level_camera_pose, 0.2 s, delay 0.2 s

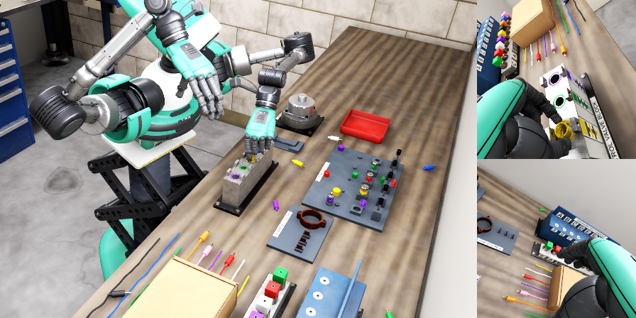R -53 506 933, 0 100 0, 78 0 -62, 96, tips 15 -12 123, 21 106 124, 4 106 125, -13 107 122, -28 104 102. L 90 756 1104, 0 100 0, 28 0 96, 10, tips 15 -30 124, 15 -65 125, 7 -45 63, -10 -42 56, -22 -42 51. Base. Camera 1744, 4 57 82, 100 -7 0
R487626483500600500578500438096t500500500i500500500m500500500r500500500l500500500 L522689526500600500528500596010t500500500i500500500m500500500r500500500l500500500 B500500500

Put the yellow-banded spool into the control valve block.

L522689526500600500528500596017t500505500i500496500m500500507r500501506l501502505
